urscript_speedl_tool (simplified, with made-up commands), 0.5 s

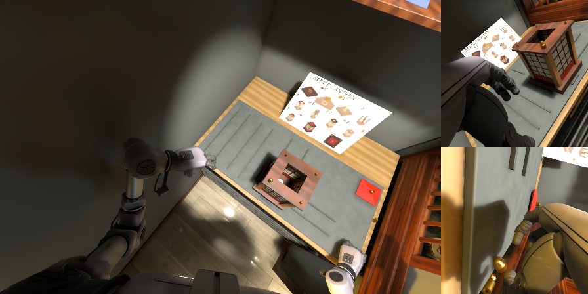R 624 842 -215, 82 53 -21, 24 1 97, 22, tips 16 20 109, 23 72 110, 5 43 74, -11 40 66, -27 38 59. L -66 556 124, 17 98 -7, -91 13 -40, 63, tips 15 -7 124, 24 -86 126, 5 -86 126, -11 -40 66, -27 -38 59. Base. Camera 879, 0 93 36, 100 0 0

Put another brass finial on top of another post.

right: speedl(in_tool([0.000, -0.001, 0.046, -0.04, -0.04, -0.01]), a=5)
right: rq_move(220)
right: set_thumb([0.000, 0.010, 0.000])
right: set_index([-0.001, -0.019, 0.000])
right: set_middle([0.000, 0.000, 0.000])
right: set_ring([0.000, 0.000, 0.000])
right: set_little([0.000, 0.000, 0.000])
left: speedl(in_tool([0.000, 0.000, 0.000, 0.00, 0.00, 0.00]), a=5)
left: rq_move(86)
left: set_thumb([0.000, 0.000, 0.000])
left: set_index([0.000, 0.000, 0.000])
left: set_middle([0.000, 0.000, 0.000])
left: set_ring([0.000, 0.000, 0.000])
left: set_little([0.000, 0.000, 0.000])
set_base([0.000, 0.000, 0.000])
